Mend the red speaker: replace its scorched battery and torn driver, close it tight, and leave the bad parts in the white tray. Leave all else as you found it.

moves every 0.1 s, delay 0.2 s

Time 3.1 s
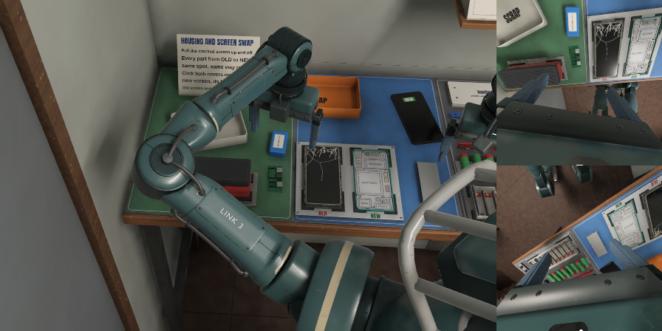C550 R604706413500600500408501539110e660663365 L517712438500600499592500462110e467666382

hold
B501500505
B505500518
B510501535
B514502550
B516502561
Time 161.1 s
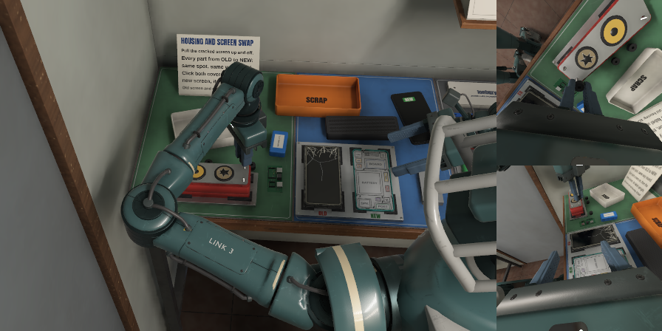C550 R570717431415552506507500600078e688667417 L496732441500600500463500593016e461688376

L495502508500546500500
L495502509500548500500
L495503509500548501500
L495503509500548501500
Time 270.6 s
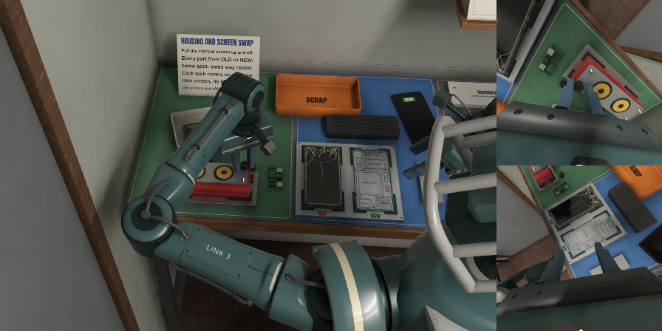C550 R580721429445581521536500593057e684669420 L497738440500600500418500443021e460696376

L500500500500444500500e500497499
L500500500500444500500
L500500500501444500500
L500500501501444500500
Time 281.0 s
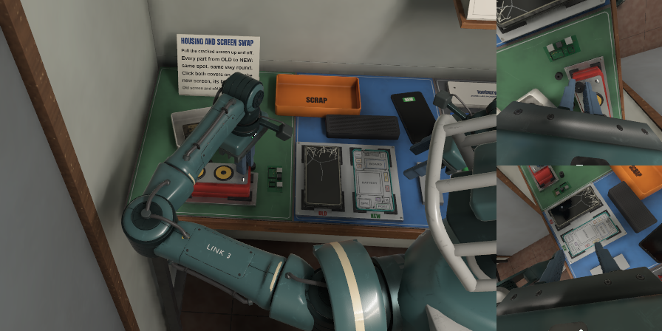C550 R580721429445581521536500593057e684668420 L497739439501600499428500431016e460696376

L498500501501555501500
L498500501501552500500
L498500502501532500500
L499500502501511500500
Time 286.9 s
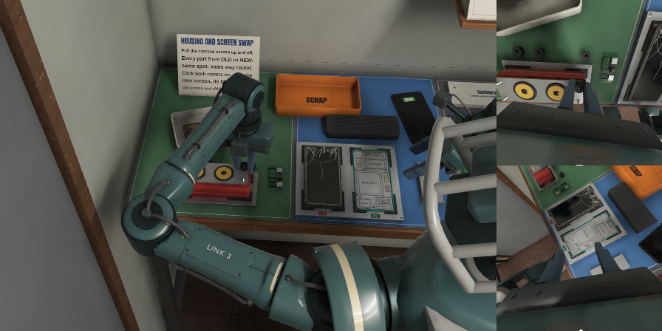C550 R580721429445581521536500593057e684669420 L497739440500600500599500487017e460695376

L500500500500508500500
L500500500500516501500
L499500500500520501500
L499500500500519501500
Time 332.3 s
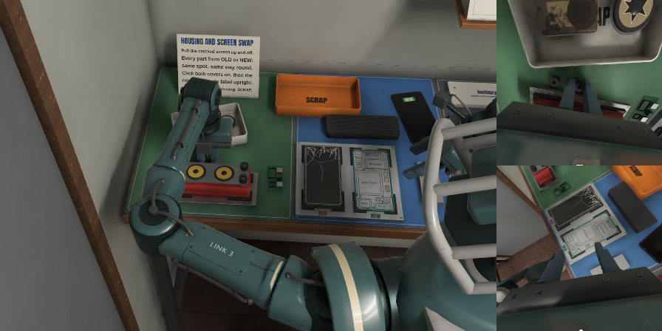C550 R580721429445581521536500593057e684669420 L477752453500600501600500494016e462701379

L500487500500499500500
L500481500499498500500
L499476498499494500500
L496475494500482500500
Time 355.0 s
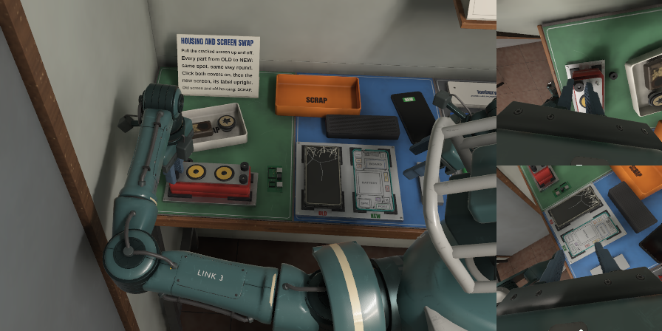C550 R580721429445581521536500593057e684669420 L461738434500600500522500598022e455697360

L500500500500444500500
L500500500501445500500e500498498
L500500500501448500500
L500500500500467499500
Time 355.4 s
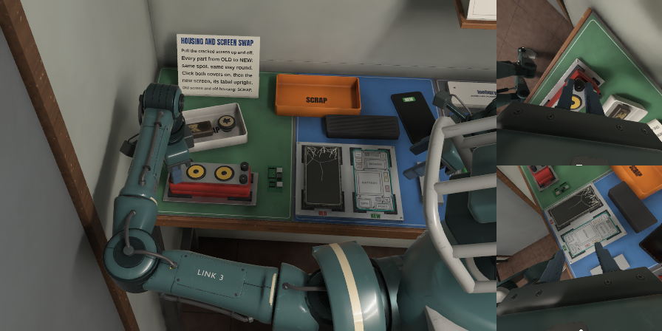C550 R580721429445581521536500593057e684669420 L461738434500600500443500582022e455697360

L500500500500492499489
L500500500500521500500
L500500500500544501500
L500500500500554501500
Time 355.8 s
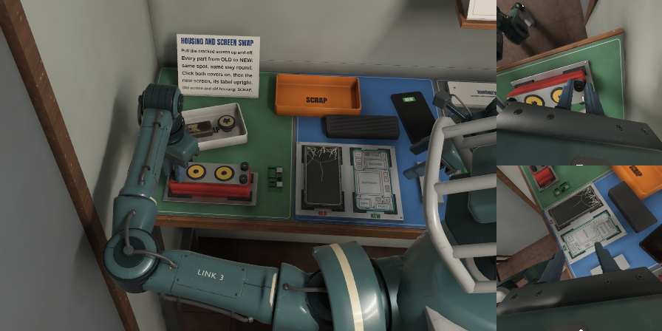C550 R580721429445581521536500593057e684669420 L461738434500600500419500559017e455697360

L500500500500556500500e500498498
L500500500500556500490
L500500500500556500500
L500500500500556501500
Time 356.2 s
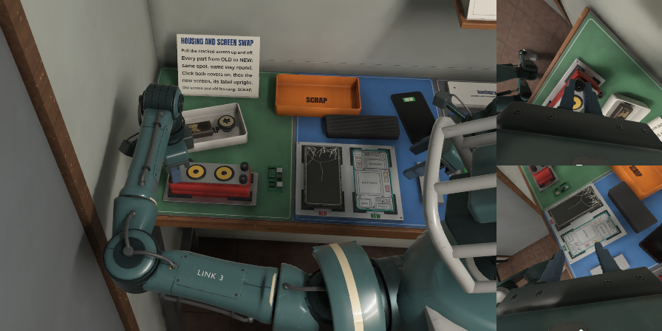C550 R580721429445581521536500593057e684669420 L461738434500600500485500599017e455697360

L500500500500556501500
L500500500500556500500e500499499
L500500500500556500500
L500500500500555501500
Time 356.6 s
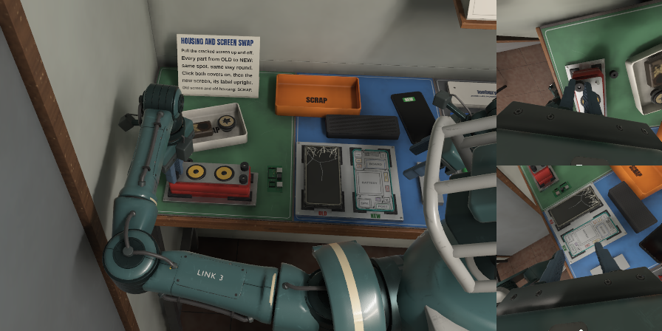C550 R580721429445581521536500593057e684668420 L461738434500600500564500577016e454698360

L500500500500556501500
L500500500500556501500
L500500500500556501500e501497501
L500500500500556501500
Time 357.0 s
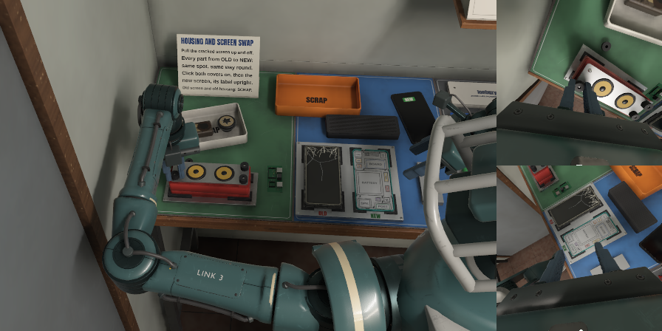C550 R580721429446581521536500593057e684668420 L461738434501600500600499505016e454698360

L500500500500556501500
L500500500500556501500
L500500500500556501500
L500500500500555501500
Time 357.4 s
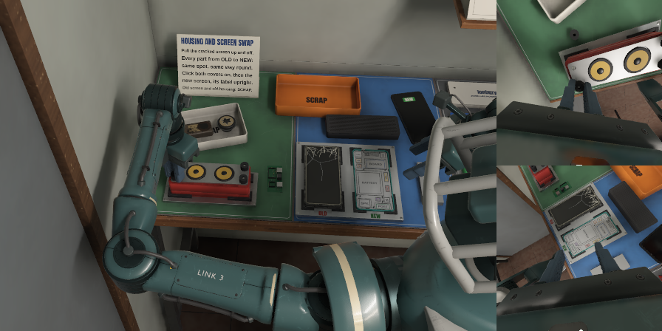C550 R579721429445581521536500593057e684669420 L461738434501600500570499429016e455698360

L500500500501556501500e500498499
L500500500501556501500
L500500500501556501500
L500500501500556501500
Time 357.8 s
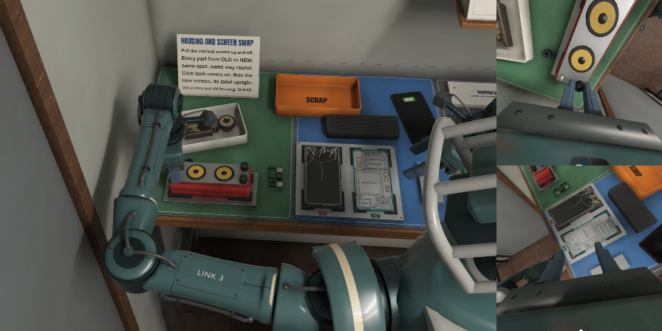C550 R580721429445581521536500593057e684669420 L461738434500600500494500400016e455698360

L500500501500556501500
L500500500500555500500e500498498
L500500500500552500500
L500500500500533500500
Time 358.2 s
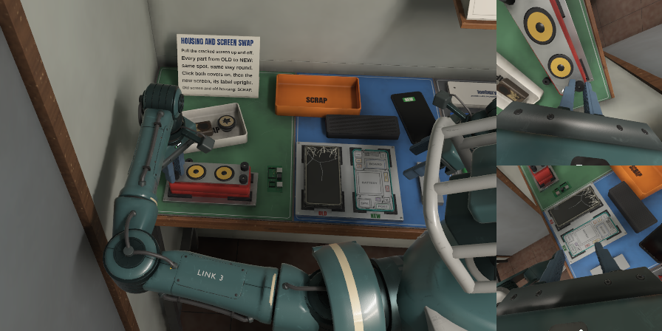C550 R580721429445581521536500593057e684669420 L461738434500600500422500437016e455698361

hold
hold
hold
L500500500500477500510
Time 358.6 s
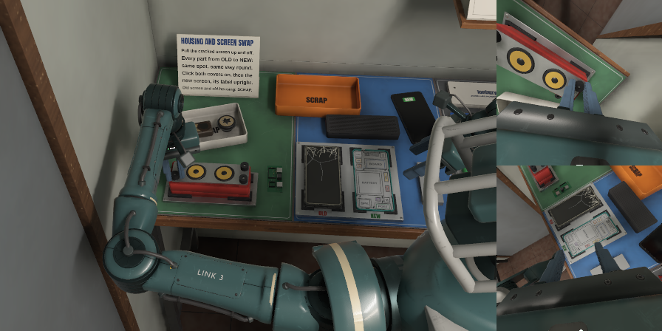C550 R580721429445581521536500593057e684669420 L461738434500600500404500472016e455698360

L500500500500454500505
L500500500500445500500
Re500500499 L500500500500444500500e500497499
L500500500500444500500
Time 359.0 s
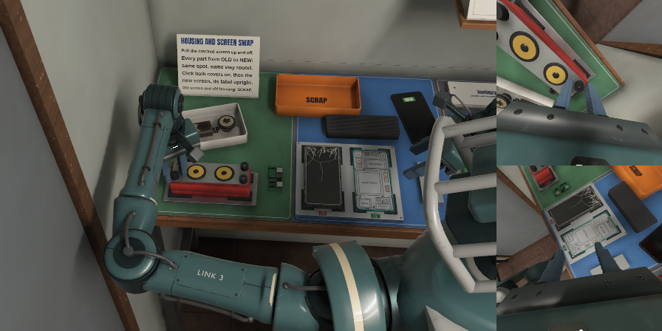C550 R580721429445581521536500593057e684669420 L461738434500600500425500434021e455698361

L500499500501444500500
L500500500501444500500
L500500500500444499500
L500501500500444499500
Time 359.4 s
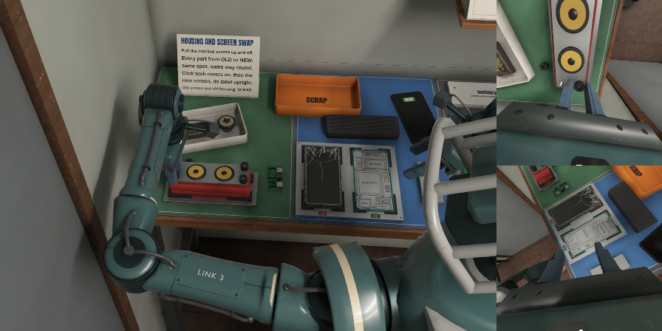C550 R580721429445581521536500593057e684669420 L461738434500600500499500400021e455698360

L500501500500444500500e500498499
L500500500500444500500
L500499500500445499500
L500500500500445499500
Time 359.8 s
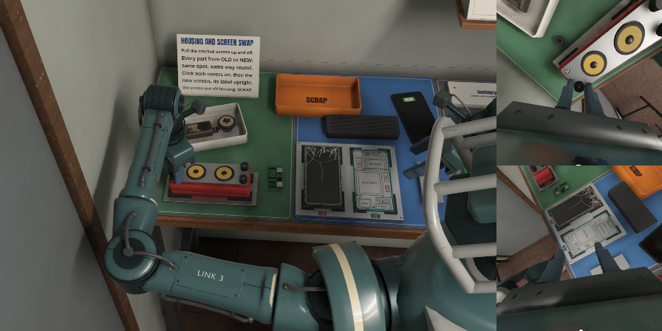C550 R580721429445581521536500593057e684668420 L461738434500600500574500432021e455697360

L500500500500444500500
L500500500500444500500e501497500
L500500500500444500500
L500499500500444500500
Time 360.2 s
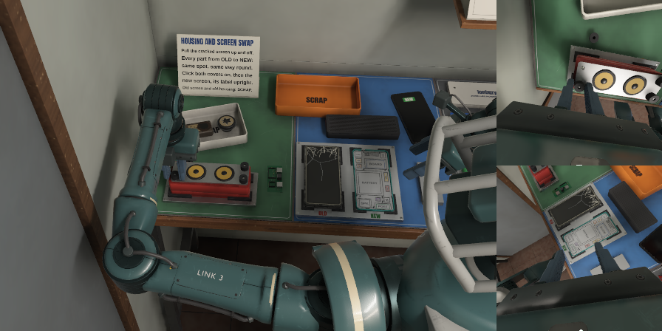C550 R580721429446581521536500593057e684669420 L461739434500600500600500509021e455697360

L501500500500445499500
L500501500501445499500
L500500500501444500500
L500500500500444500500e500497499
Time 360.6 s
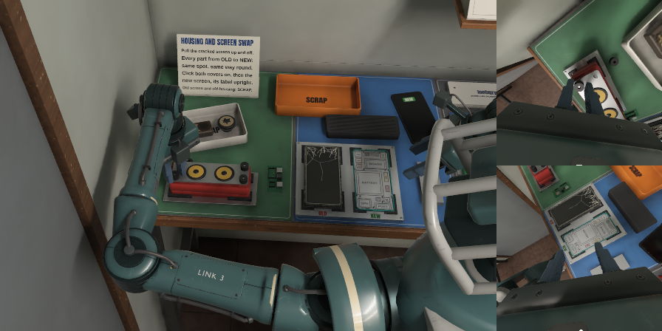C550 R580721429445581521536500593057e684669420 L461738434500600500560500580021e455698360

L500500500500445500500
L500500500500445500500
L500500500500448499500
L500500500500467499500
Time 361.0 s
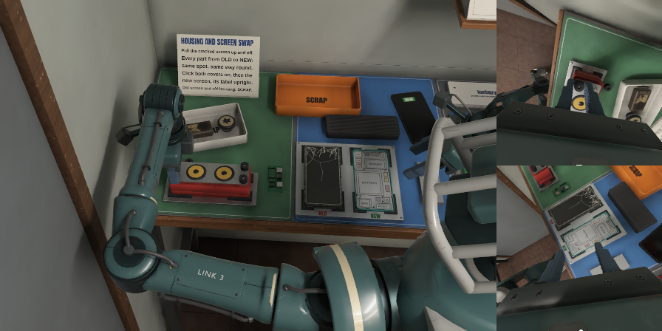C550 R580721429446581521536500593057e684669420 L461738434500600500481500598021e455697360

L500500500500488500500
hold
hold
L500500500500524500479
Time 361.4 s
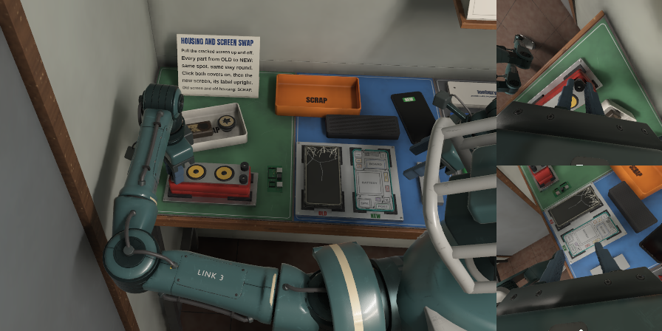C550 R580721429445581521536500593057e684669420 L461738434500600500444500583021e455698361

L500500500500547500500
L500500500500555500500e500498498
L500500500500556500500
L500500500500556501500
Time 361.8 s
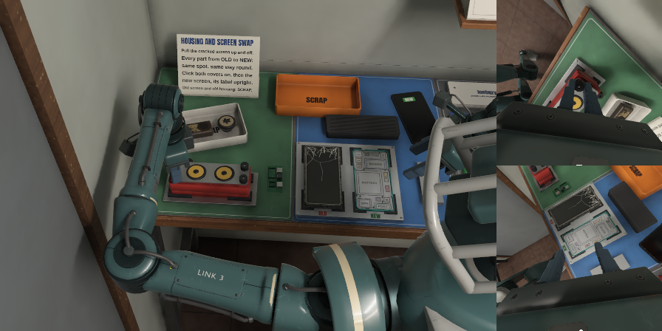C550 R580721429445581521536500593057e684669420 L461738434500600500486500599016e455697360

L500500500500555501500
L500500500500556500500
L500500500500556500500e500499499
L500500500500555500500
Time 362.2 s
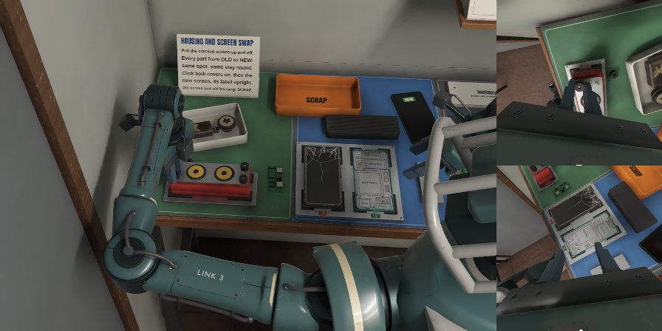C550 R580721429446581521536500593057e684669420 L461738434500600500564500577016e455698360

L500500500500553501500
L500500500500541501500
L500500500500527501500
L500500500500520501500
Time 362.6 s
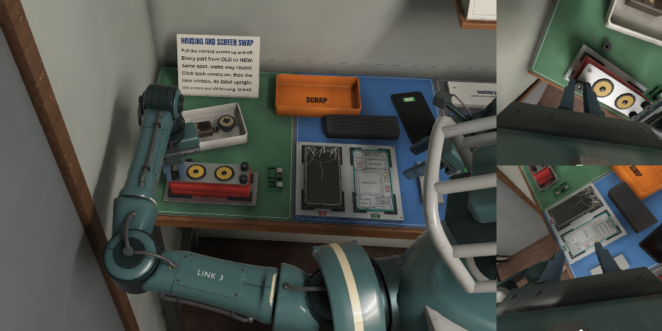C550 R580721429446581521536500593057e684668420 L461739434500600500600500509016e454698360

L500500500500518501500
L500500500500518501500
Re500500499 L500500500500521501500e500497500
L500500500500534501500
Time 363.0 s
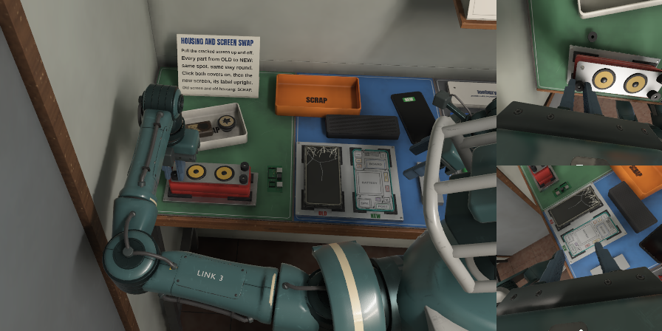C550 R580721429446581521536500593057e684668420 L461739434500600500598500478016e455698360

L500500500500548501500
L500500501500554501500
L500500501500555501500
L500500500500556501500e500499498
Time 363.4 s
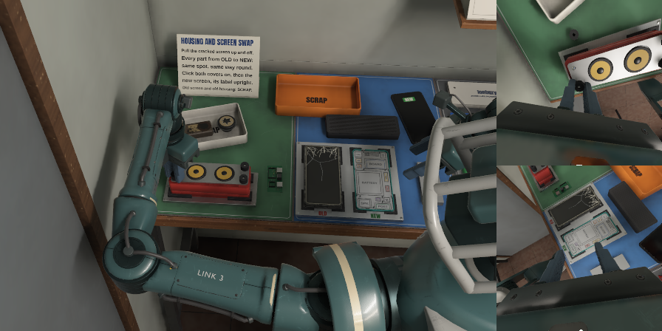C550 R580721429446581521536500593057e684668420 L461739434501600500570499429016e455698361

L500500500500556501500
L500500500500556501500
L500500500500556501500
L500500500500500500500
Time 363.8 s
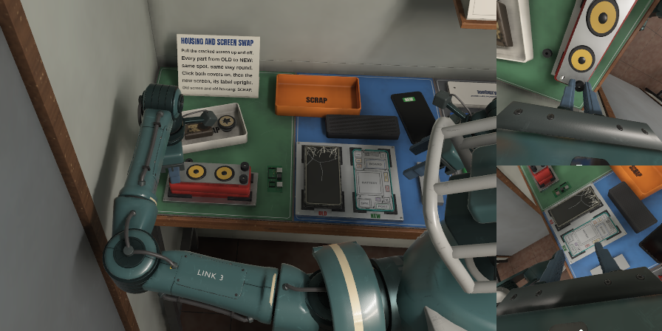C550 R580721429445581521536500593057e684668420 L461739434500600500495500400016e455698361

hold
hold
hold
hold
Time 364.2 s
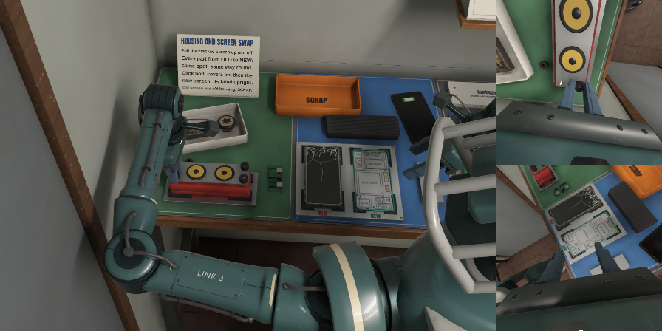C550 R580721429445581521536500593057e684668420 L461739434500600500484500401016e455698361

L500500500500501500500
L500500500500508500500
L500500500500516500500
L500500500500520500500
L500500500500519500500
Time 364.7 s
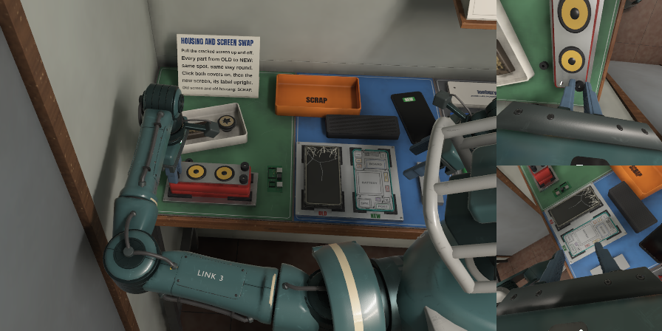C550 R580721429445581521536500593057e684668420 L461739434500600500473500404016e455699361

L500500500500513500500
hold
hold
L500500500500501500510
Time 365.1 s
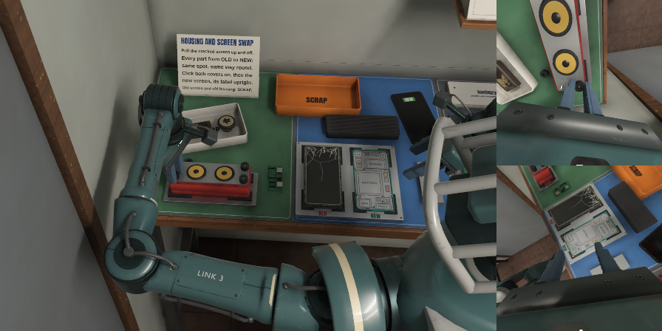C550 R580721429445581521536500593057e684668420 L461739434500600500457500410016e455699361

L500500500500501500507
hold
hold
hold
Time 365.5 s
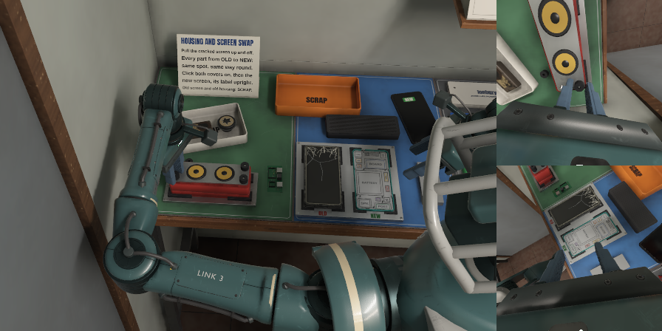C550 R580721429445581521536500593057e684668420 L461739434500600500456500410023e455699361

hold
L500498500
L500497500
L500494500
L500491501500499500504
L501489505500494500500
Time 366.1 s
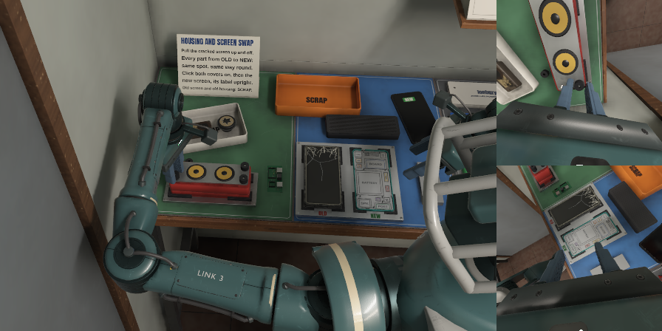C550 R580721429445581521536500593057e684668420 L461737434500600500456500410023e455698361

L502489509500486500500e503493510
L503493512500470500500e503494510
L503497513501455500500e503497511
L504502515500448500500e505499515
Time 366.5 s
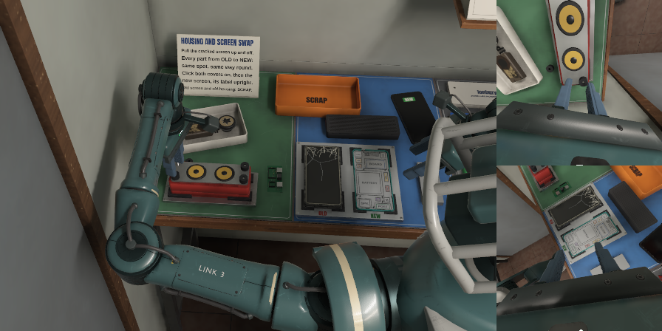C550 R580721429445581521536500593057e684668420 L462733437500600500479500402027e456696365

L505503518500446500500e506498518
L504502518500446500500
L504502517500445500500
L504505518500446500500
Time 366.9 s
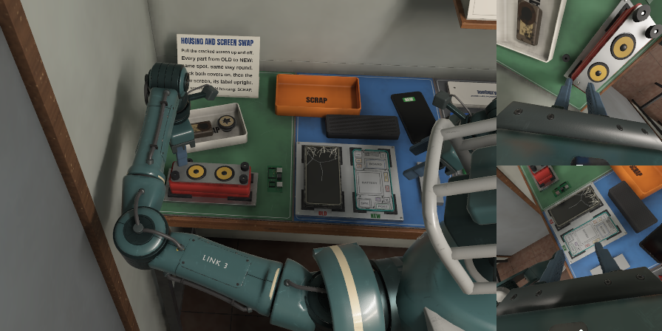C550 R580720429445581521536500593057e684668420 L463734445500600500555500416027e458696372

L505508520501448500500
L504519517501456500500
L503528512500467499500e503508506
L501527506500481499500e501506502
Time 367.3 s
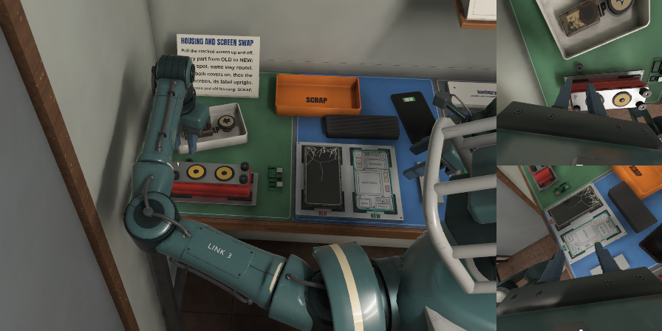C550 R580721429445581521536500593057e684668420 L465738452500600500597500476027e461697379

L501520503500492500500
L500511500
L500503500
hold
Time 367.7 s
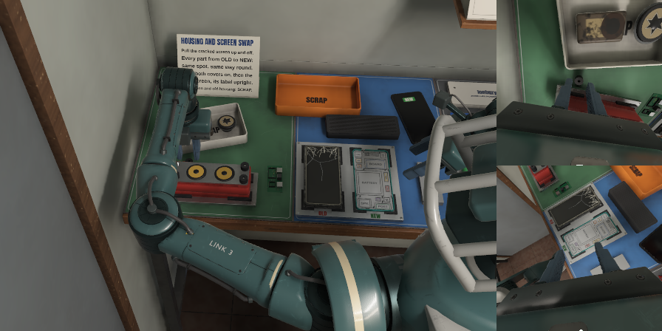C550 R580721429445581521536500593057e684668420 L466747454500600500600500494027e462700380

hold
L500503500
L500507500
L499510500
L499510500
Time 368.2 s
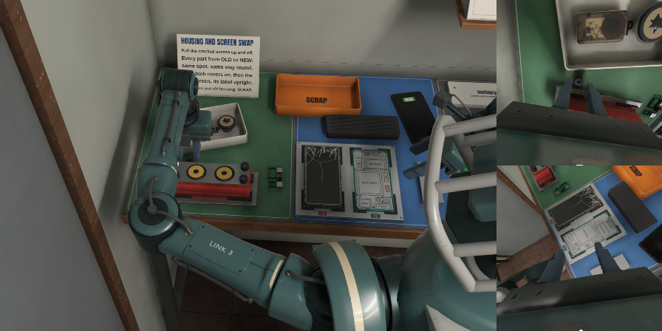C550 R580721429445581521536500593057e684668420 L466748454500600500600500494027e462700379

L500508501
L500506500
L500504500
hold
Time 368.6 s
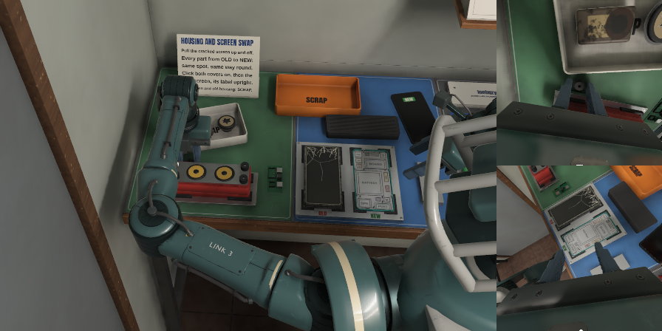C550 R580721429445581521536500593057e684668420 L466752454500600500600500494027e462702379

hold
L501500500501500500484
hold
hold
